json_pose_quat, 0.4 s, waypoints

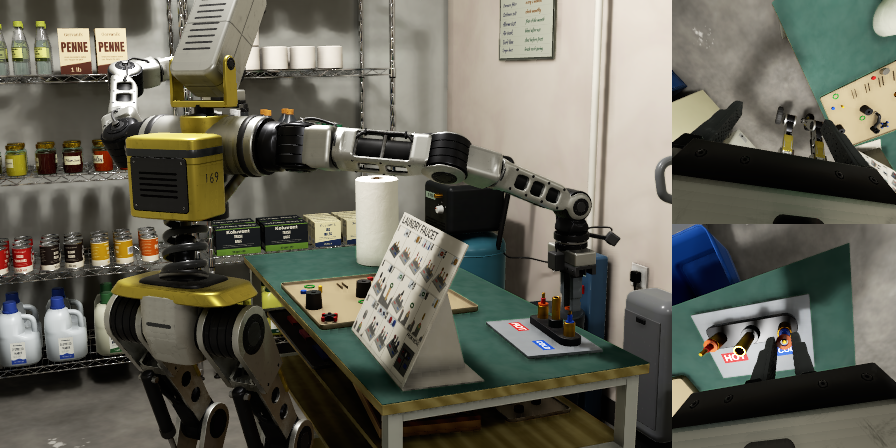R 276 -727 95, 3 -3 -100, -77 -64 0, 21. L 511 264 410, 0 0 -100, 2 -100 0, 110. Base. Camera -1357 -988 581, 88 43 -19, 44 -90 -2
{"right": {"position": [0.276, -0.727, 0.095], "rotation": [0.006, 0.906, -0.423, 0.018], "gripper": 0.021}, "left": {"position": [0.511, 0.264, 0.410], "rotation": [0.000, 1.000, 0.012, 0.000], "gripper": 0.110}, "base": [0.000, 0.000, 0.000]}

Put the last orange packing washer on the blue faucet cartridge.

{"right": {"position": [0.276, -0.728, 0.082], "rotation": [0.007, 0.906, -0.423, 0.018], "gripper": 0.000}, "left": {"position": [0.511, 0.264, 0.409]}}
